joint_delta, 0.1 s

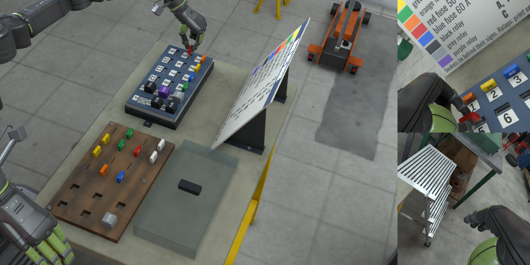R joints 114 36 -72 62 -104 94 -156, 597 -272 283, 0 0 -100, 100 0 0, 96, tips 15 -12 123, 21 106 124, 4 106 125, -13 107 122, -28 104 102. L joints 91 85 -75 71 90 -69 -9, 459 625 72, -1 0 -100, -99 -11 1, 0, tips 15 -36 124, 16 -55 125, 7 -45 63, -10 -43 56, -22 -42 51. Torso joints 243. Camera 1019 -614 1138, -26 63 -73, 89 45 7

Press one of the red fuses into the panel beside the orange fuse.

L483507493509508523502501t501491497i502510497m500501500r500501500l501500500
